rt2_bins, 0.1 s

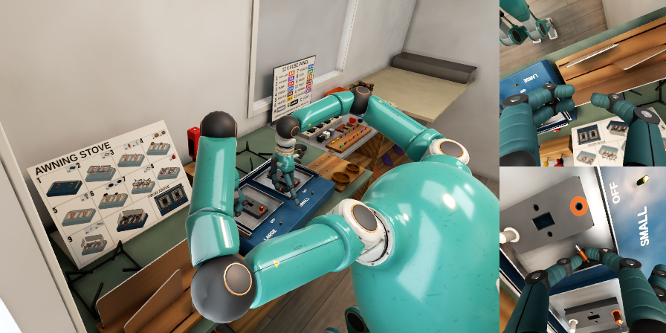R 457 47 79, 1 0 -100, -100 10 -1, 50, tips 0 -9 143, 12 11 144, -12 104 128. L 330 391 224, 0 0 -100, 25 97 0, 20, tips 0 19 129, 12 -18 131, -12 -18 131. Base. Camera -137 725 752, 62 -56 -55, -64 -76 5

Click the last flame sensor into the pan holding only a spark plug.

0 127 128 130 128 128 128 158 128 128 128 128 128 128 128 128 128 128 128 128 128 128 128 214 128 128 128 128 128 128 128 128 128 128 128 128
